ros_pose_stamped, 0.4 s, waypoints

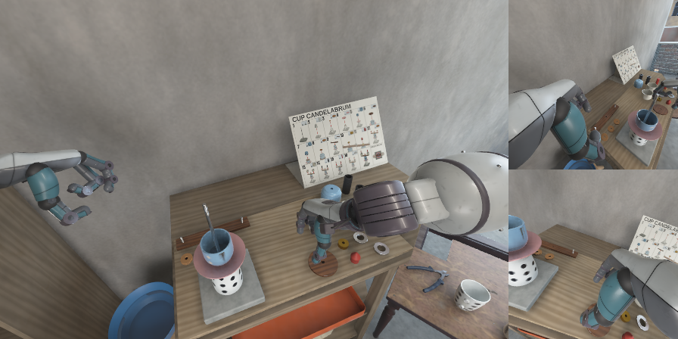R 625 -145 135, 9 23 -97, 94 -35 1, 48, tips 21 9 153, 22 101 155, 9 55 92. L 855 234 347, -30 -29 -91, -69 73 -1, 29, tips 24 -24 133, 24 -92 135, 9 -54 93. Camera 374 142 652, 69 -41 -59, -57 -82 -10
right_pose: {position: {x: 0.6254, y: -0.1447, z: 0.1352}, orientation: {x: -0.814, y: -0.567, z: -0.104, w: 0.069}}
right_gripper: {position: 0.0484}
right_thumb: {thumb_x: 0.0215, thumb_y: 0.0090, thumb_z: 0.1535}
right_index: {index_x: 0.0215, index_y: 0.1009, index_z: 0.1549}
right_middle: {middle_x: 0.0088, middle_y: 0.0547, middle_z: 0.0924}
left_pose: {position: {x: 0.8549, y: 0.2337, z: 0.3466}, orientation: {x: 0.360, y: -0.908, z: 0.084, w: 0.199}}
left_gripper: {position: 0.0287}
left_thumb: {thumb_x: 0.0243, thumb_y: -0.0241, thumb_z: 0.1335}
left_index: {index_x: 0.0245, index_y: -0.0924, index_z: 0.1348}
left_middle: {middle_x: 0.0085, middle_y: -0.0540, middle_z: 0.0927}

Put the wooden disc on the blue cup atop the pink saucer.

right_pose: {position: {x: 0.5960, y: -0.2112, z: 0.0883}, orientation: {x: -0.796, y: -0.596, z: -0.084, w: 0.066}}
right_gripper: {position: 0.0463}
right_thumb: {thumb_x: 0.0215, thumb_y: 0.0133, thumb_z: 0.1535}
right_index: {index_x: 0.0215, index_y: 0.1023, index_z: 0.1547}
right_middle: {middle_x: 0.0088, middle_y: 0.0547, middle_z: 0.0934}
left_pose: {position: {x: 0.8548, y: 0.2340, z: 0.3464}, orientation: {x: 0.360, y: -0.908, z: 0.083, w: 0.199}}
left_gripper: {position: 0.0291}
left_thumb: {thumb_x: 0.0243, thumb_y: -0.0242, thumb_z: 0.1335}
left_index: {index_x: 0.0244, index_y: -0.0924, index_z: 0.1347}
left_middle: {middle_x: 0.0085, middle_y: -0.0540, middle_z: 0.0928}
